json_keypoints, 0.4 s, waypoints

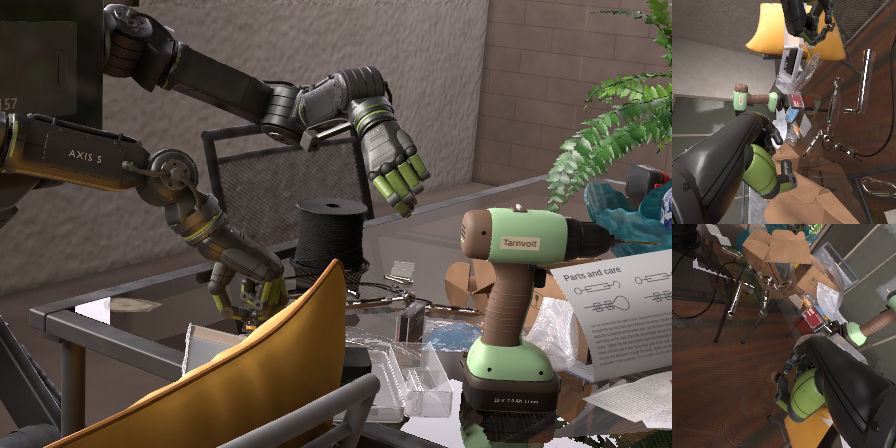R 551 -22 5, 4 3 -100, 75 66 5, 0, tips 18 36 106, 19 54 107, 6 45 63, -10 42 57, -22 41 51. L 610 249 119, 56 24 -80, -47 88 -6, 13, tips 17 -27 106, 17 -67 107, 7 -43 74, -10 -40 66, -21 -40 59. Camera 1435 -1062 481, -57 78 -24, 80 60 7
{"right": {"points": [546.5, -24.8, 124.8, 543.7, -28.3, 4.5, 558.7, -15.1, 5.4], "thumb": [18.1, 36.4, 105.7], "index": [18.9, 54.1, 107.4], "middle": [6.5, 44.9, 62.9], "ring": [-10.5, 42.2, 56.6], "little": [-21.9, 41.4, 51.3]}, "left": {"points": [543.2, 220.7, 214.9, 602.2, 264.1, 118.4, 617.7, 234.8, 120.3], "thumb": [17.1, -27.2, 106.2], "index": [17.2, -67.3, 107.4], "middle": [6.5, -43.3, 73.9], "ring": [-10.1, -39.9, 66.0], "little": [-21.3, -39.6, 59.0]}}

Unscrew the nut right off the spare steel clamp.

{"right": {"points": [550.6, -26.8, 123.7, 549.6, -30.6, 3.3, 556.7, -11.9, 4.4], "thumb": [18.7, 41.5, 103.4], "index": [19.8, 48.3, 104.3], "middle": [6.5, 45.0, 63.0], "ring": [-10.7, 42.4, 56.4], "little": [-21.4, 41.4, 51.2]}, "left": {"points": [543.3, 220.5, 214.3, 602.1, 264.1, 117.8, 617.7, 234.5, 119.8], "thumb": [17.1, -26.6, 106.1], "index": [17.3, -67.9, 107.6], "middle": [6.6, -43.6, 73.3], "ring": [-10.2, -40.6, 65.4], "little": [-21.7, -39.6, 58.3]}}
